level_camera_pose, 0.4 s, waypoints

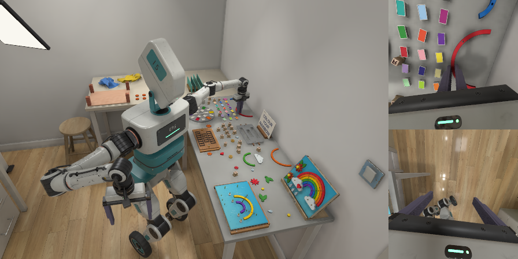R -222 832 559, 0 100 0, -98 0 -18, 128. L 379 1048 1676, 0 100 0, 86 -1 50, 11. Base. Camera 1064, 1 59 81, 100 -2 0
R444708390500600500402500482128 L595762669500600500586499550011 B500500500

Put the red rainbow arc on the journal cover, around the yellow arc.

L595760669500600500586499550000
